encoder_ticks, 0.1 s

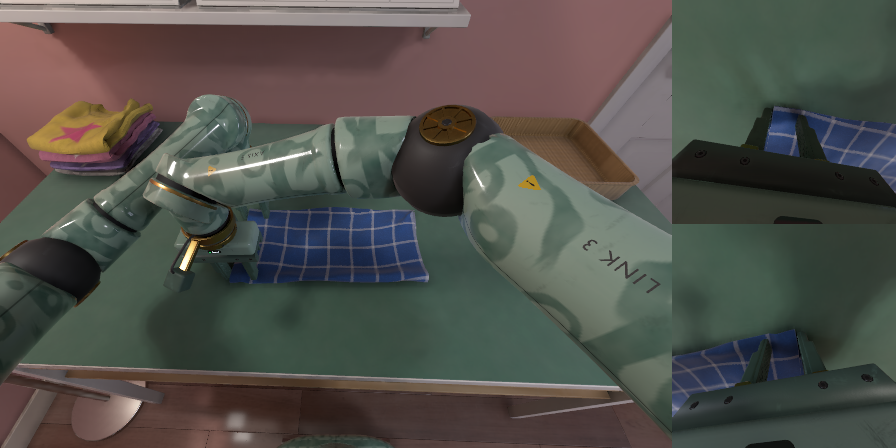R joints 102 -23 -110 64 -106 88 -120, 420 172 13, 0 -3 -100, 0 100 -3, 37. L joints 66 24 -49 85 105 -135 -86, 563 171 13, 0 -2 -100, 0 -100 2, 35. Torso joints 250. Base. Head 0 52. Camera 178 0 458, 62 0 -78, 0 -100 0
3214,1787,800,2777,839,3049,679,37,2798,2322,1486,3009,3241,514,1065,35,250,0,0,2048,2047,2635

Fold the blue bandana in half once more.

3212,1795,799,2787,837,3044,684,32,2798,2317,1483,3005,3237,514,1066,31,250,0,0,2048,2047,2635
